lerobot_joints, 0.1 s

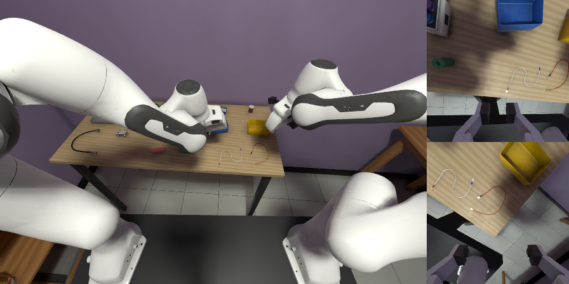R joints 49 -33 -40 157 -24 44 -185, 442 -276 208, 12 11 -99, 55 -83 -2, 80. L joints 20 -8 21 149 -6 23 54, 430 48 172, 26 -11 -96, 12 -98 15, 22. Camera -86 1 711, 65 1 -76, 1 -100 0
{"right_j1.pos": 49.1, "right_j2.pos": -33.4, "right_j3.pos": -40.3, "right_j4.pos": 156.9, "right_j5.pos": -23.9, "right_j6.pos": 43.9, "right_j7.pos": -184.8, "right_grip.pos": 100, "left_j1.pos": 20.0, "left_j2.pos": -8.1, "left_j3.pos": 20.9, "left_j4.pos": 149.1, "left_j5.pos": -6.0, "left_j6.pos": 22.7, "left_j7.pos": 54.2, "left_grip.pos": 27}

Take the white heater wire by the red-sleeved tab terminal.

{"right_j1.pos": 49.1, "right_j2.pos": -33.4, "right_j3.pos": -40.4, "right_j4.pos": 156.9, "right_j5.pos": -23.9, "right_j6.pos": 43.9, "right_j7.pos": -184.8, "right_grip.pos": 100, "left_j1.pos": 17.0, "left_j2.pos": -2.6, "left_j3.pos": 26.0, "left_j4.pos": 149.9, "left_j5.pos": -23.5, "left_j6.pos": 16.1, "left_j7.pos": 65.2, "left_grip.pos": 27}
